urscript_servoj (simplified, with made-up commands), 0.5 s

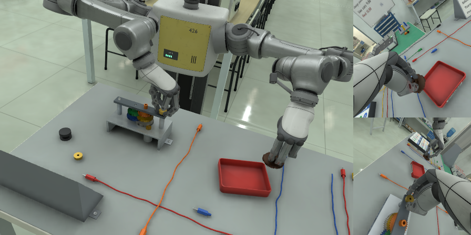R joints 105 45 -80 103 111 -50 -1, 597 64 124, 0 -1 -100, 19 98 -1, 16, tips 16 33 134, 27 65 136, 7 65 135, -11 45 62. L joints 67 83 -49 108 78 -70 38, 673 403 128, 0 0 -100, -100 10 0, 9, tips 16 -37 134, 26 -63 136, 7 -61 136, -11 -46 63. Torso joints 493. Camera 1286 243 648, -78 -15 -61, -27 96 11
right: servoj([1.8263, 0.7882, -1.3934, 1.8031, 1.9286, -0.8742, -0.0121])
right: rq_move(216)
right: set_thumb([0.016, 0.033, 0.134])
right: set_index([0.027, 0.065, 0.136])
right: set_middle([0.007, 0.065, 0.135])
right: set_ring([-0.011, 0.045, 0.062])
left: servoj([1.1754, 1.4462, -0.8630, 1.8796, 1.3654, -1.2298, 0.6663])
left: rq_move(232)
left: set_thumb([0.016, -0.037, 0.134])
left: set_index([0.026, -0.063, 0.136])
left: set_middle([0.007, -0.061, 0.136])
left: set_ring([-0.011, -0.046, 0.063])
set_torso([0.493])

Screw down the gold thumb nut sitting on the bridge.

right: servoj([2.0743, 0.7521, -1.7130, 2.0407, 1.3101, -0.9802, 1.4916])
right: rq_move(253)
right: set_thumb([0.018, 0.052, 0.129])
right: set_index([0.024, 0.055, 0.132])
right: set_middle([0.007, 0.058, 0.132])
right: set_ring([-0.011, 0.046, 0.060])
left: servoj([1.1757, 1.4456, -0.8634, 1.8788, 1.3645, -1.2299, 0.6660])
left: rq_move(255)
left: set_thumb([0.018, -0.044, 0.132])
left: set_index([0.025, -0.058, 0.135])
left: set_middle([0.007, -0.060, 0.135])
